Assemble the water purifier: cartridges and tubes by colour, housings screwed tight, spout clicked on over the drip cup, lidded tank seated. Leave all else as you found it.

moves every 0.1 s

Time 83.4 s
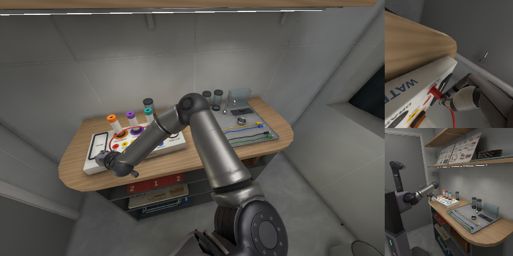C545 R409619331474540588407513467000t512532605i514546606m506538553r492536547e500554321 E457545

hold
R501501502t502520492i503480491
Rt502511496i502489496m500499503r500499502
R501500501t500498499i499502499m500500505r500498505
R502499499t500491499i499508499m500498507r500498506
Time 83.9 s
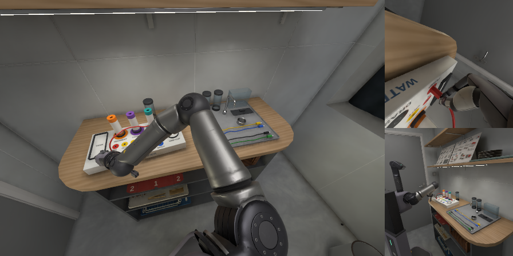C545 R409619331474540588407513467000t513533605i514547606m506537556r492535549e500554321 E457545

R503496493t500490499i499509498m500499506r500499505
R507491485500501500500i499508499m500500504r500500504
R516487480497508501500t500497500m500500502
R528484481493517503500i500500501m500501501
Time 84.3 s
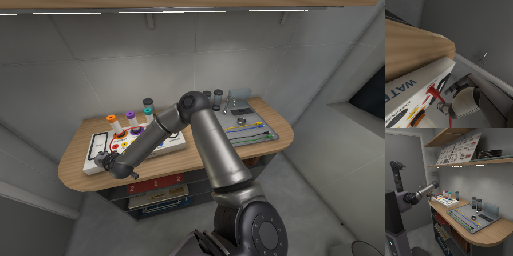C545 R411617328476541588406513468010t513523604i513556605m506536562r492534555e501552320 E457545

R539485488489526505500
R545486497487533507500
R548489504486536507500i500499500e516498504
R547489508486537508500e517500505
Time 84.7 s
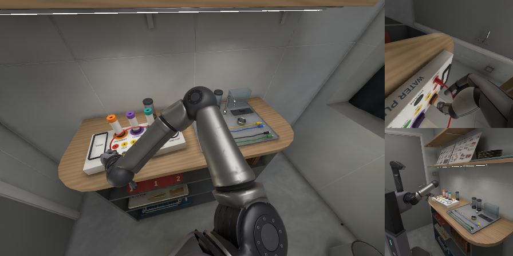C545 R425613326500552585400504498010t513524604i513555606m506537562r492534556e505549321 E457545

R547490511486537508500e520501506
R546490515486538509500e521501506
R544490518487538509500e524503507
R543490521487538509500
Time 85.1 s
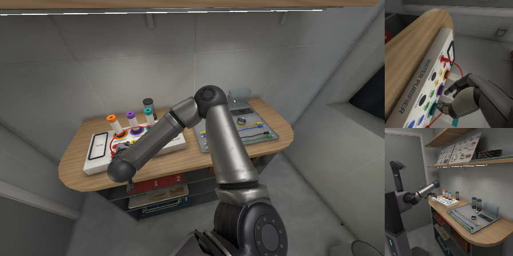C545 R441611330527566570408497539010t513524604i513555606m506537562r492534556e512550323 E457545

R541490525487538509500
R540489529487538510500
R539490533488538510500
R538491535489537511500e530508504
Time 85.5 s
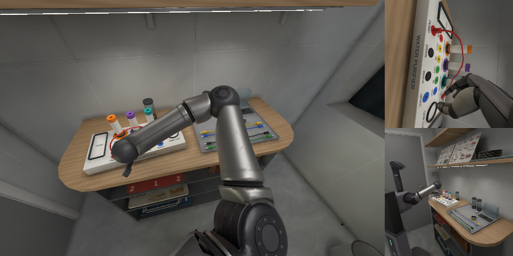C545 R455608338543579544432496573010t513524604i513555606m506537562r492534556e521551324 E457545

R535494536490535510500e527510504
R532498534491532509500
R525505527493525507500
R518511518495517505500
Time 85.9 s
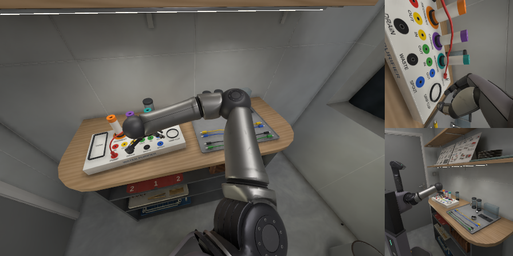C545 R465607349546587518463500593010t513524604i513555606m506537562r492534556e529554325 E457545

R510510509497510503500
R504506504499504501500
hold
hold
